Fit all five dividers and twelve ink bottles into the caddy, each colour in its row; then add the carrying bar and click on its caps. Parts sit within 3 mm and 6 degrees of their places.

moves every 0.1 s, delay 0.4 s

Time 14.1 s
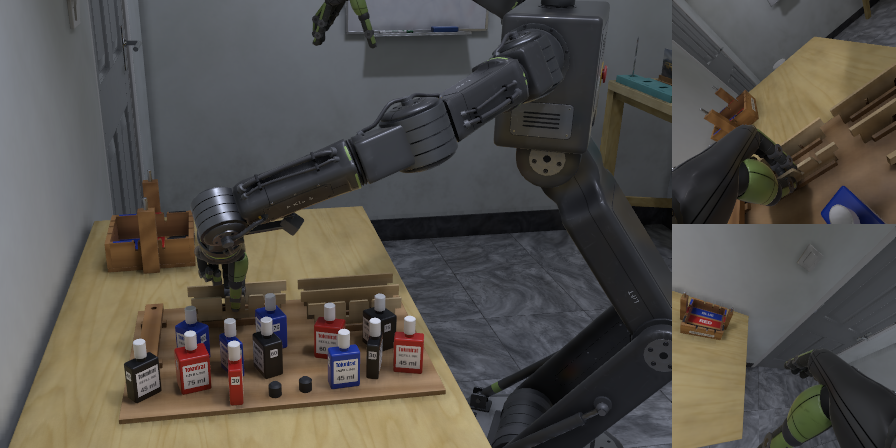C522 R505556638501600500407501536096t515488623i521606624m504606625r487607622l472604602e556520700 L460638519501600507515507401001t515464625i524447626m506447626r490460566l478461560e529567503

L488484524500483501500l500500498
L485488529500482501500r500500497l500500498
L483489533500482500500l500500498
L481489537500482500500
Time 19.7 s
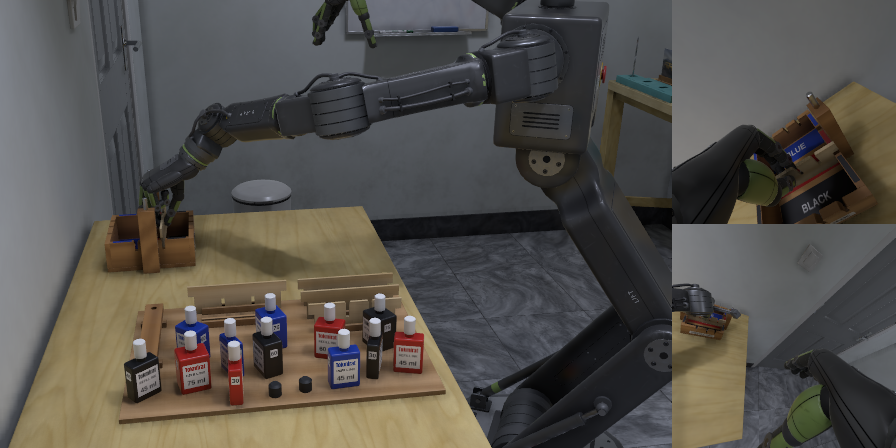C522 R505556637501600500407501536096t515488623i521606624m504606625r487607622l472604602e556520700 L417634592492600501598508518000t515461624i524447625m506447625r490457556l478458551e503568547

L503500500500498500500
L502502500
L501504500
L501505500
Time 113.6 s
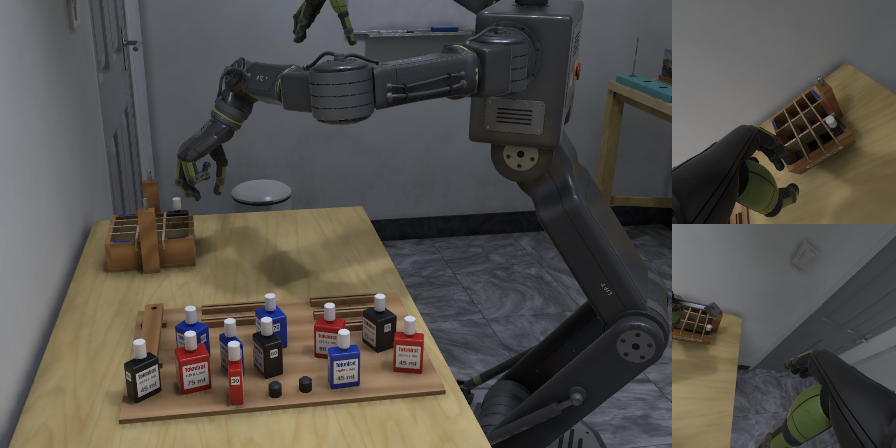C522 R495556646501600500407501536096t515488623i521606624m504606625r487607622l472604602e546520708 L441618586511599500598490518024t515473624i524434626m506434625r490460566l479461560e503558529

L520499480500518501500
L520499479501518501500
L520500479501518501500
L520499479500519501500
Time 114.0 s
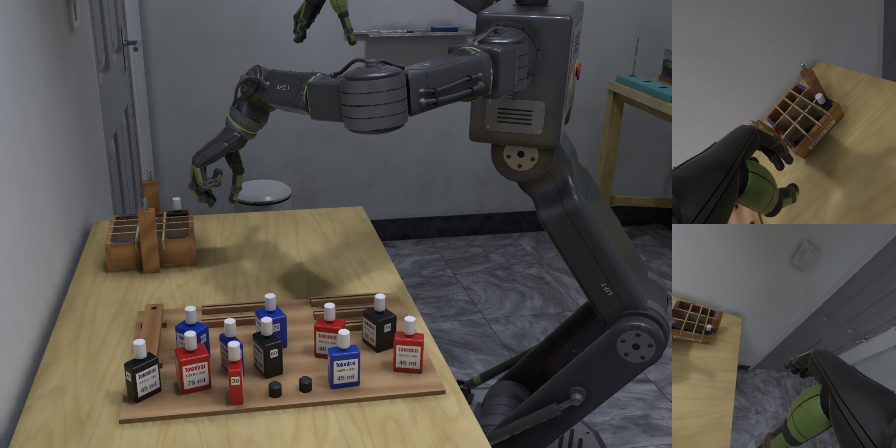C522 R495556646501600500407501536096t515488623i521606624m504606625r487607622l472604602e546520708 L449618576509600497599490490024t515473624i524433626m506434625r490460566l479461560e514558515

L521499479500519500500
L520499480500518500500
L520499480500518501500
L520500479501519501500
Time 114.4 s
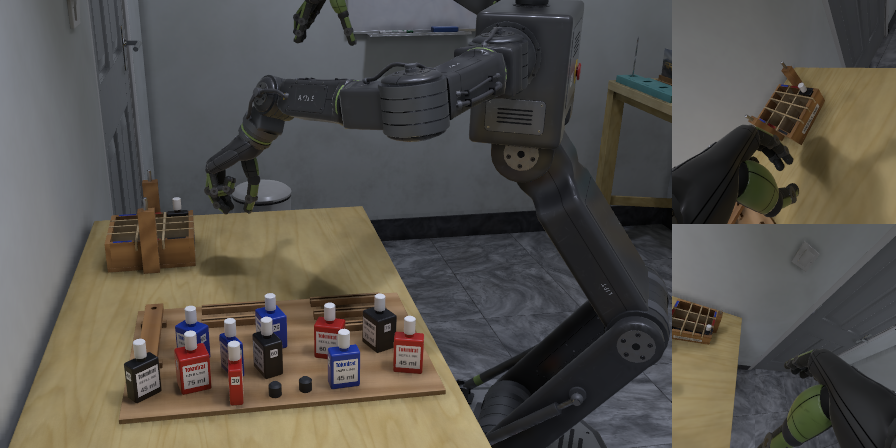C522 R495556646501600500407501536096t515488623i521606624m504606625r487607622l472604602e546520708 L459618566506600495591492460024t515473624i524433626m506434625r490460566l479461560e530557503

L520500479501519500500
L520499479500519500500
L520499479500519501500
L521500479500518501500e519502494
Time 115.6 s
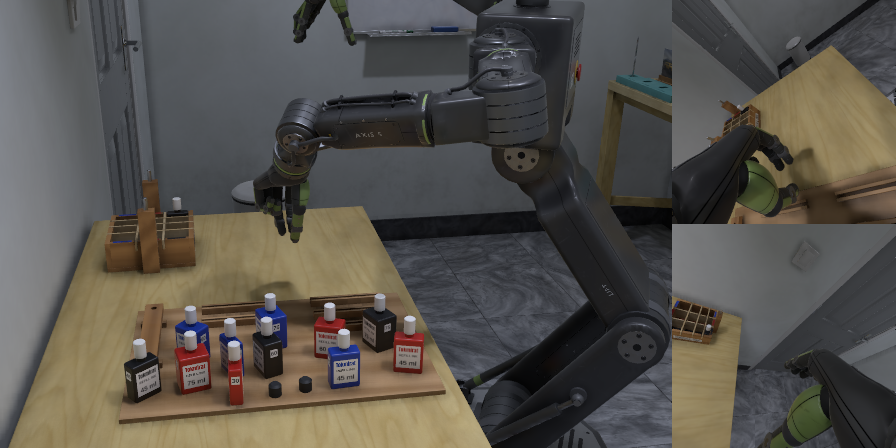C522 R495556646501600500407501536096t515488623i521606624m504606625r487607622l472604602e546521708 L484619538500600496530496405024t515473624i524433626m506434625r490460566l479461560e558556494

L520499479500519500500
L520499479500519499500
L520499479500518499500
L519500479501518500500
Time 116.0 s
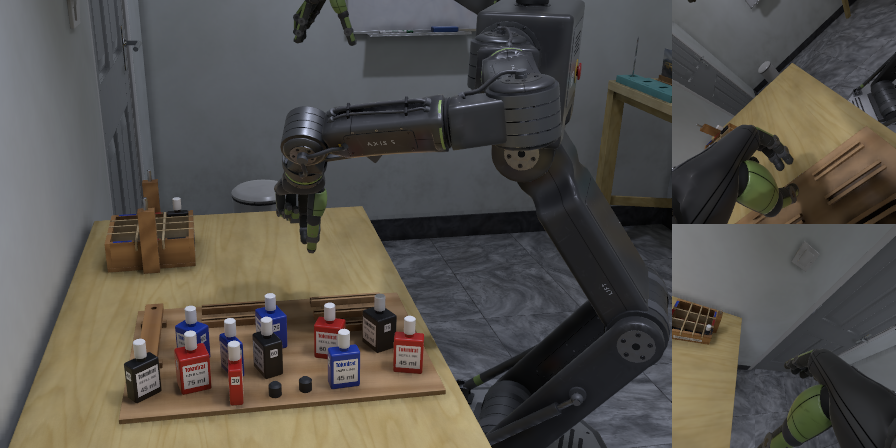C522 R495556646501600500407501536096t515488623i521606624m504606625r487607622l472604602e546520708 L491619530499600496506497400024t515473624i524433626m506434625r490460566l479461560e561557493

L520500479501519500500
L520500480500519499500
L519499480500518499500
L519499480500518499500e504502501
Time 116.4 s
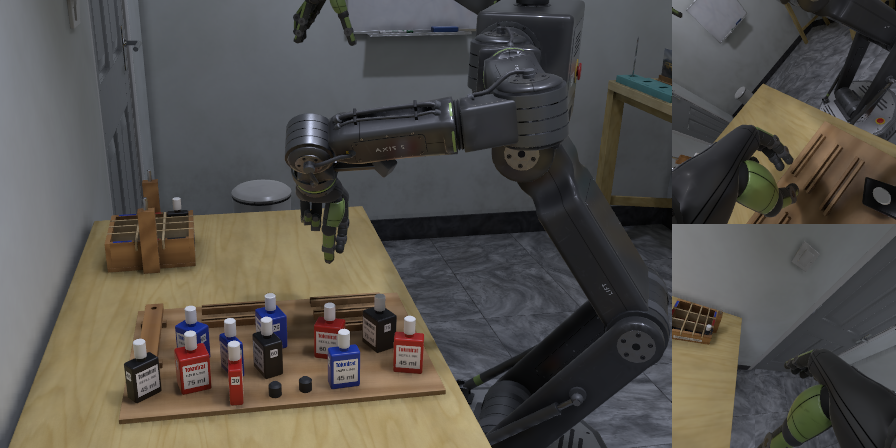C522 R495556646501600500407501536096t515488623i521606624m504606625r487607622l472604602e546520708 L500619520498600498478498403024t515473624i524433626m506434625r490460566l479461560e564557493

L520500479500518500500
L518501482500518500500
L515502485499518499500
L510507490499514499500
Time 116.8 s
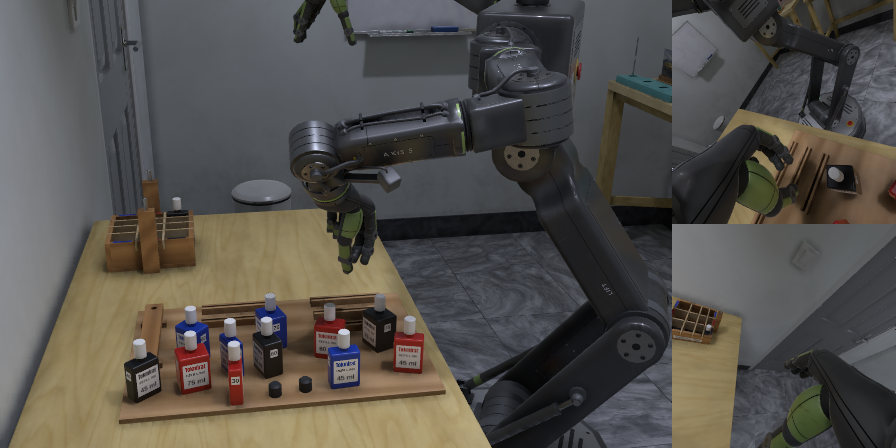C522 R495556646501600500407501536096t515488623i521606624m504606625r487607622l472604602e546520709 L509619510499600500448500414024t515473624i524433626m506434625r490460566l479461560e566557493

L506514495500510499500
L503512498
L501504500499502500500
hold
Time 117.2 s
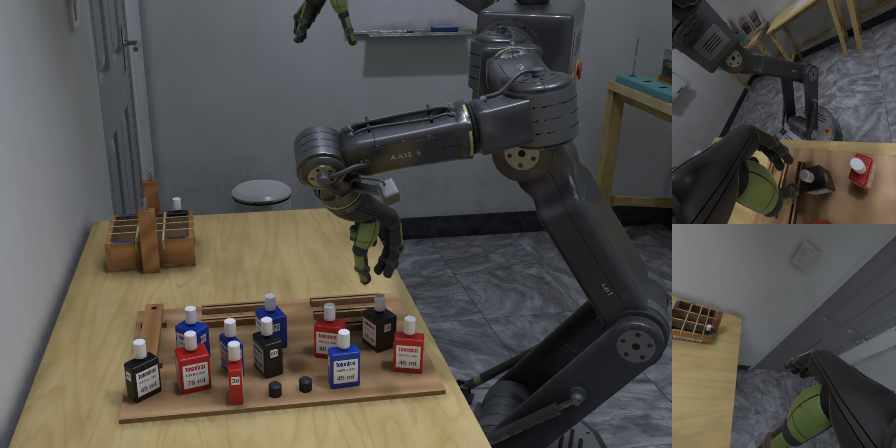C522 R495556646501600500407501536096t515488623i521606624m504606625r487607622l472604602e546520709 L515620503499600501430500429024t515473624i524433626m506434625r490460566l479461560e567556493

L501498501500500500500
hold
L501499501
L501505501499500500500
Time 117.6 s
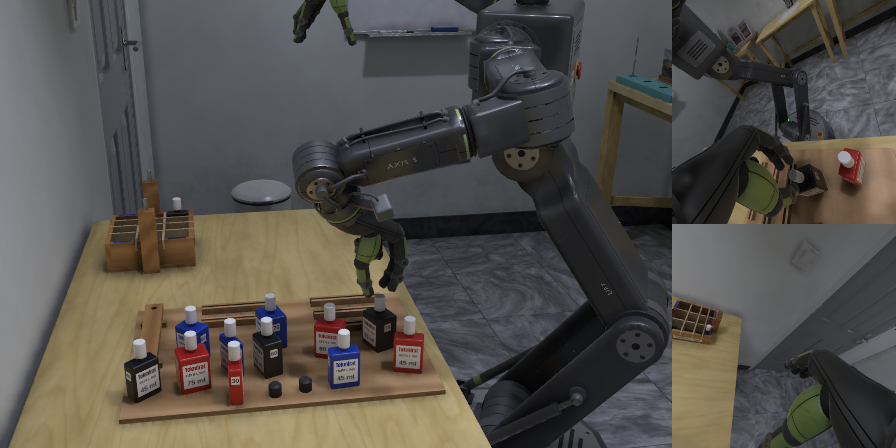C522 R495556646501600500407501536096t515488623i521606624m504606625r487607622l472604602e546520709 L516625502500600500425500434024t515473624i524433626m506434625r490460566l479461560e565556493

L502512500499501499500
L502514500
L501513500
L501509500
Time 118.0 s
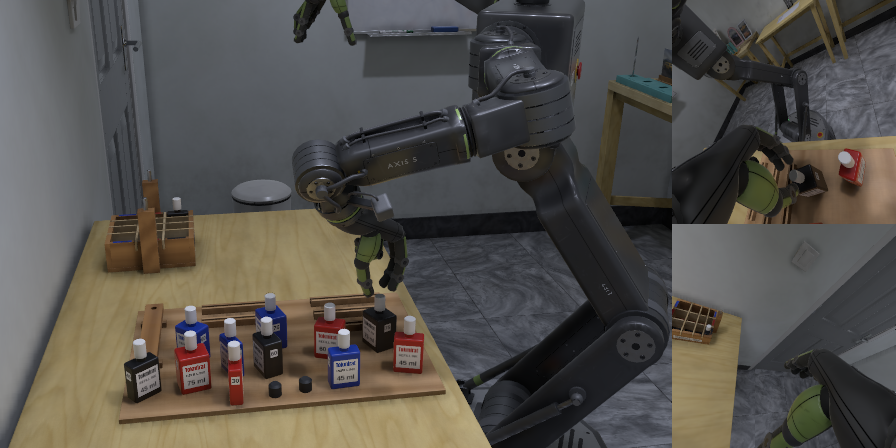C522 R495556646501600500407501536096t515488623i521606624m504606625r487607622l472604602e546520709 L516626502500600500425500434024t515473624i524433626m506434625r490460566l479461560e565556493

hold
hold
hold
L501498501t500499500i499501500m500501500
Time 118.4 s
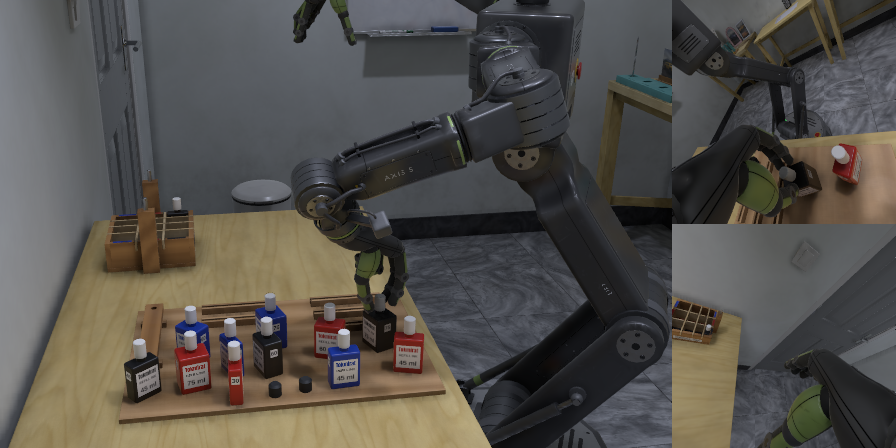C522 R495556646501600500407501536096t515488623i521606624m504606625r487607622l472604602e546520709 L516631502501600500425501434024t515473624i524433626m506434625r490460566l479461560e563556493

Lt500495499i499504499m500503499r500500499l500500499
L501498501t500499500i500501500m500501500r500500501l501500500
Lt500496499i500503499m500502499r500500499l500500499
Lt500498501i500504501m500504501r500500501l500500501
Li500504500
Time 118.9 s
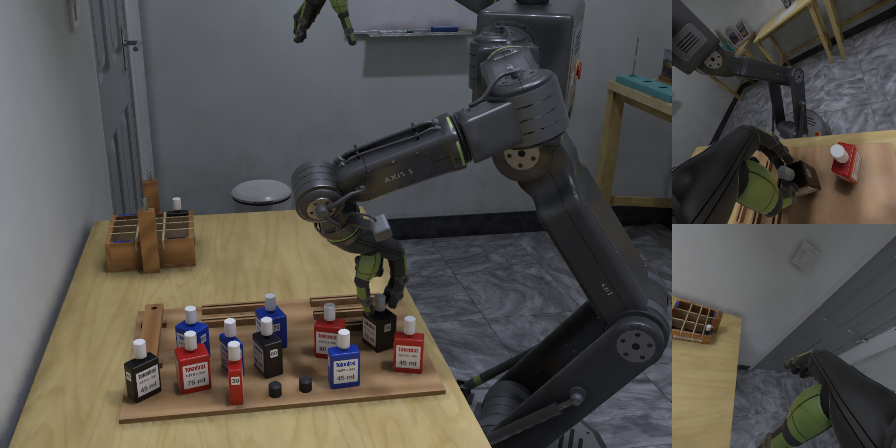C522 R495556646501600500407501536096t515488623i521606624m504606625r487607622l472604602e546520709 L516632502501600500425501434022t515472624i523435625m506435625r490460566l479461559e562556493

Lt500498501i500504501m500504501
Lt500496500i500506500m500506500
Lt500495500m500506500
Lt500497500i500507500m500506500
Lt500495499i500503499m500502499r500500499l500500499
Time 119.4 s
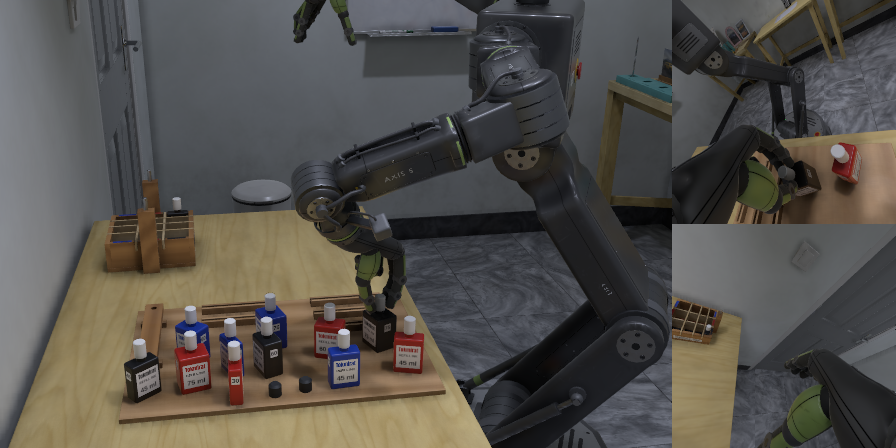C522 R495556646501600500407501536096t515488623i521606624m504606625r487607622l472604602e546520709 L516631502501600500425501434015t515468624i523439626m506438626r490460566l478461560e562556493

Lt501490497i499504498m500503497r500500497l501500498
Lt501486495i498504497m499504496l501500497
Lr500500497
L500493502499499500500t501487496i499508498m499508497r500500497l501500497
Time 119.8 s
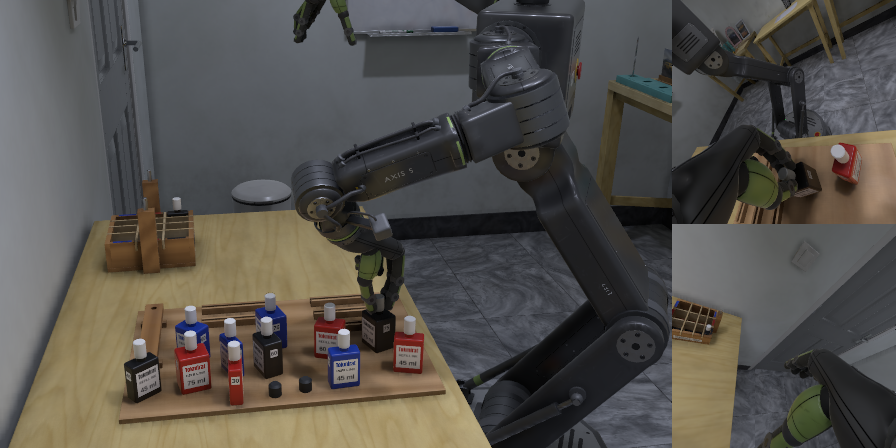C522 R495556646501600500407501536096t515488623i521606624m504606625r487607622l472604602e546520709 L516631502501600500425501434009t515467625i524443627m506443627r490460566l478461560e562556493

L499478503500497500500t501489497r500500497
L494469507500494500500r500500497l500500498
L483475517500490500500t501488496r500500497l500500498e493504501
L472485527501487500500
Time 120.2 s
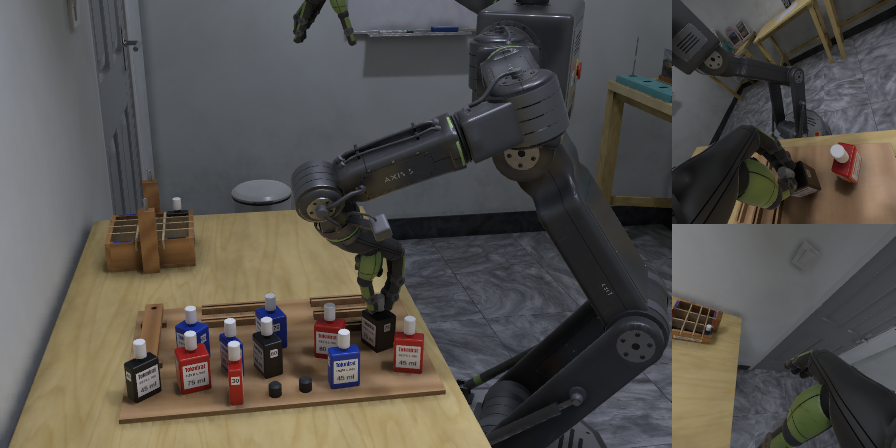C522 R495556646501600500407501536096t515488623i521606624m504606625r487607622l472604602e546520709 L516631502501600500425501434007t515464624i524442626m506442625r490460563l479461557e563556493

L464491534501485500500i498505498r500499497l500499498
L460493537501485499500
L459494537501485500500
L460494537501485500500i498506497r499499499l500499498
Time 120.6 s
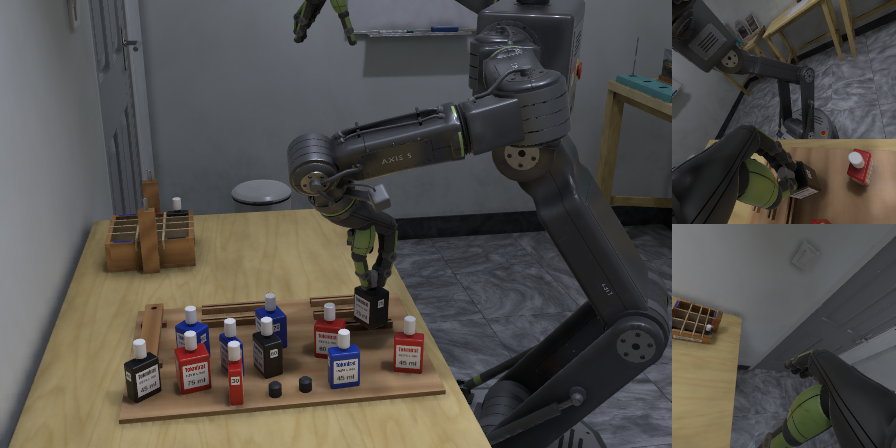C522 R495556646501600500407501536096t515488623i521606624m504606625r487607622l472604602e546520709 L511621507501600500433501426006t515465624i525445626m506443626r490460559l479460554e560557494

L460493538501484501500
L461493537501485501500
L461494537501485501500r500498499
L460494537501485501500
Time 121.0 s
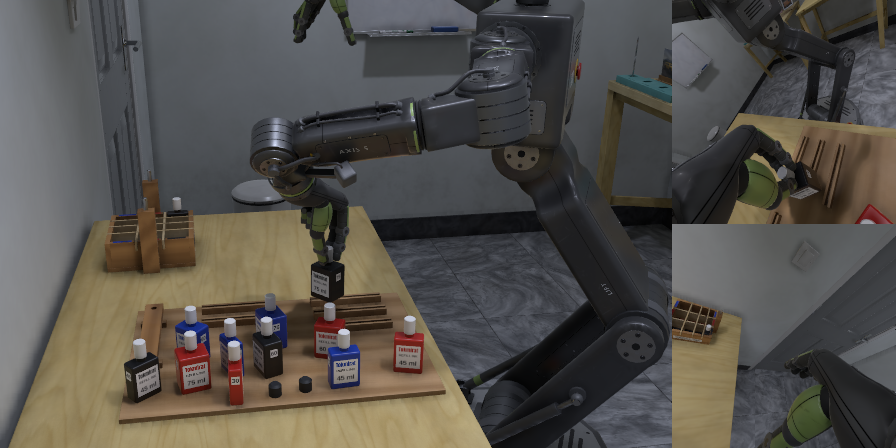C522 R495556646501600500407501536096t515488623i521606624m504606625r487607622l472604602e546520708 L495619521502600501449502414006t515465624i524444626m505443626r490459557l479460553e550557495

L460493537501485501500
L460493537500484501500
Re499500498 L461494537500485501500e471497519
L460494537501485501500e470496522
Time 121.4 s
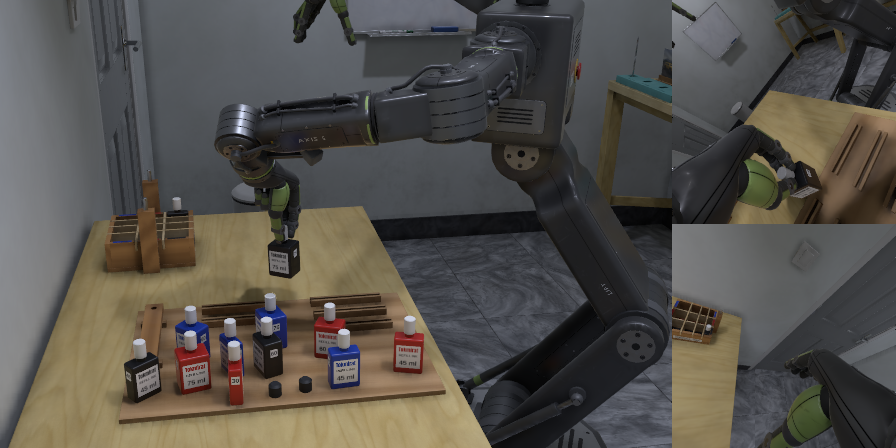C522 R495556646501600500407501536096t515488623i521606624m504606625r487607622l472604602e546520709 L477617537502600502470503405007t515465624i524444625m505443626r490458556l478459551e536556500

L460493537501485501500
L460494537500485501500
L460494537500485501500
L461493537500484502500
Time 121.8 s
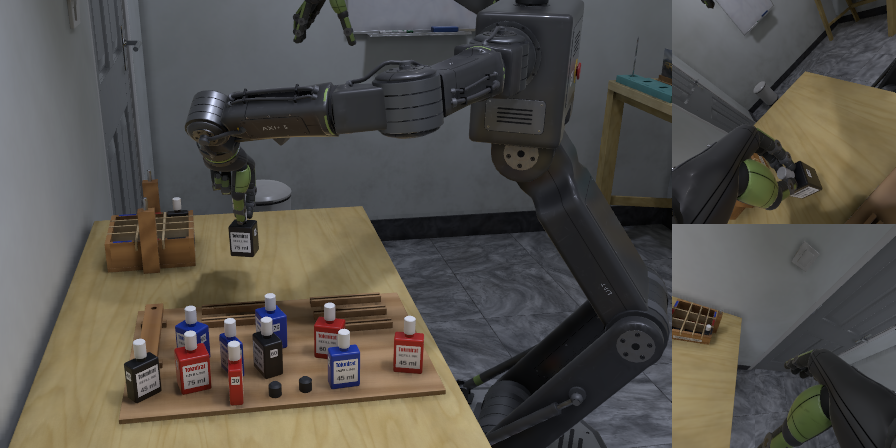C522 R495556646501600500407501536096t515488623i521606624m504606625r487607622l472604602e546520709 L459615553501600503493503400007t515465624i524444625m505443626r490457556l478459551e523556508

L462494535500484502500e476496531
L467498530501486501500e480497530
L479508520500490501500
L491514509499494501500
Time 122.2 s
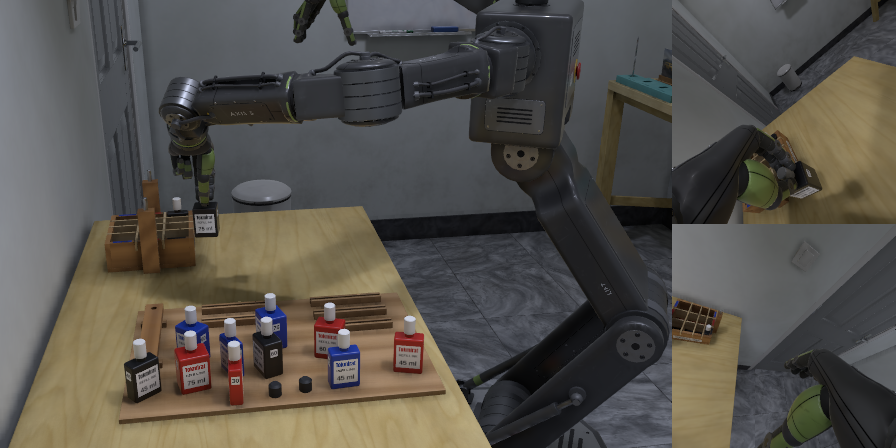C522 R495556646501600500407501536096t515488623i521606624m504606625r487607622l472604602e546520708 L440613569500600504515504401007t515465624i524444625m505443626r490457556l478459551e510555519

L497508502500497502500
hold
hold
hold
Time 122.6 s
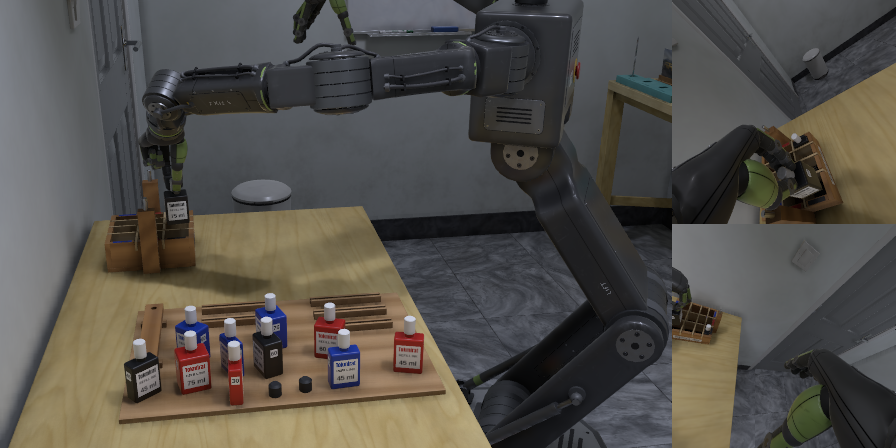C522 R495556646501600500407501536096t515488623i521606624m504606625r487607622l472604602e546520708 L426615583499600504535504407007t515465624i524444625m505443626r490457556l478459551e501555531

L502499500499501500500
L503500500498504500500
L503500501498507501500
L504501501498508501500t500488496i499506498
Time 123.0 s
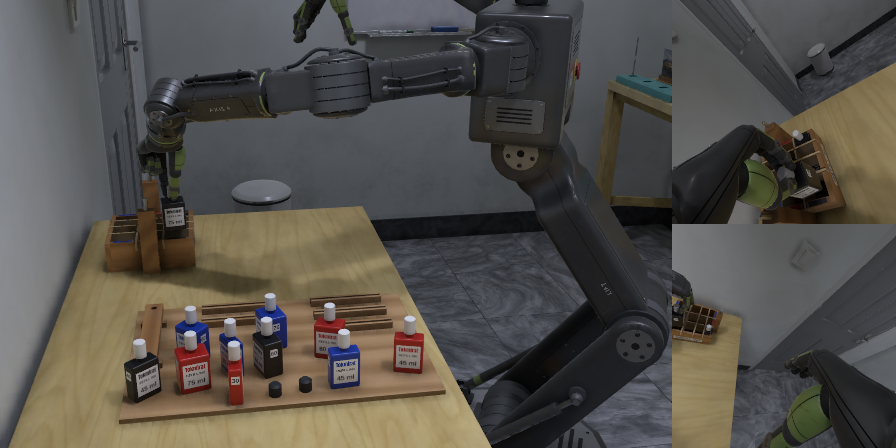C522 R495556646501600500407501536096t515488623i521606624m504606625r487607622l472604602e546520708 L425616583498600504537505407007t515465624i524444625m505443626r490457556l478459551e501556531

L504502501498506500500
L503503500499503500500
L502503500
L501503500
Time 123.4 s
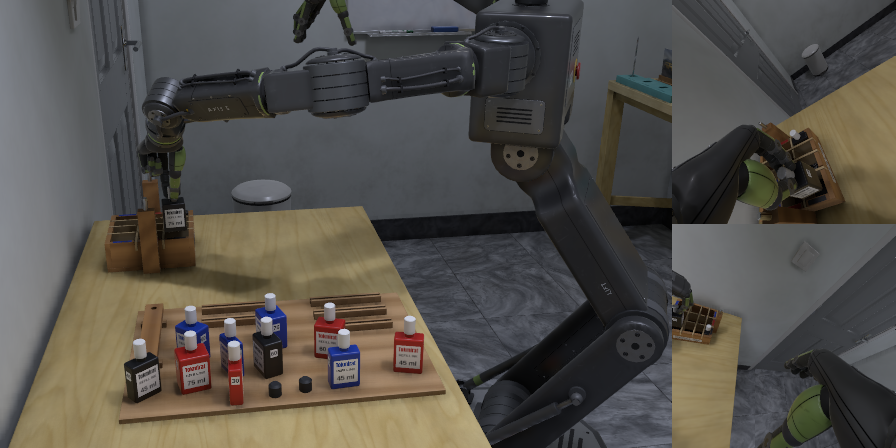C522 R495556646501600500407501536096t515488623i521606624m504606625r487607622l472604602e546520708 L425617583497600502532503405007t515465624i524444625m505443626r490457556l478459551e501556532

L501504501
L502504501
L502504501
L501504500
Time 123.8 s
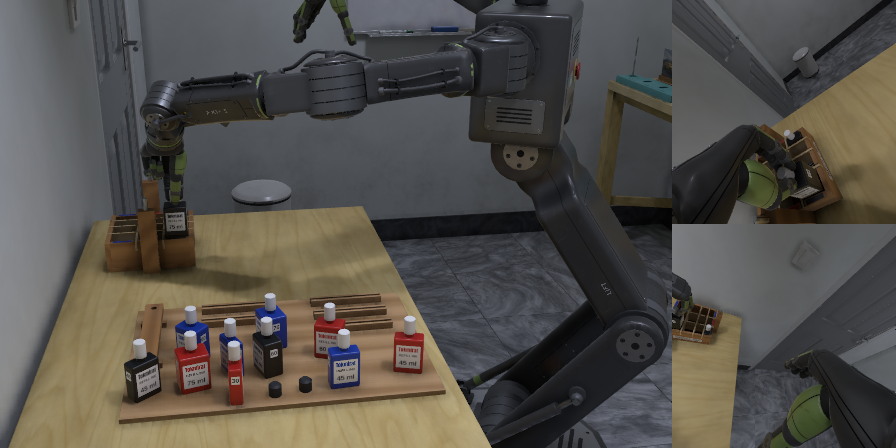C522 R495556646501600500407501536096t515488623i521606624m504606625r487607622l472604602e546520708 L426619582497600501526502403007t515465624i524444625m505443626r490457556l478459551e500557533

L501503500
L502503501
L502504501
L502504501
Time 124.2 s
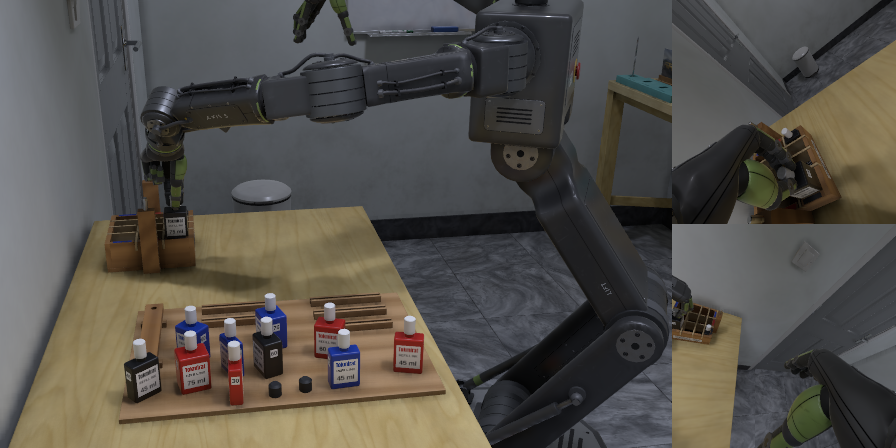C522 R495556646501600500407501536096t515488623i521606624m504606625r487607622l472604602e546520708 L426622583497600501526502403007t515465624i524444625m505443626r490457556l478459551e500559534

L501504501
L501504501
L502504500
L502504500
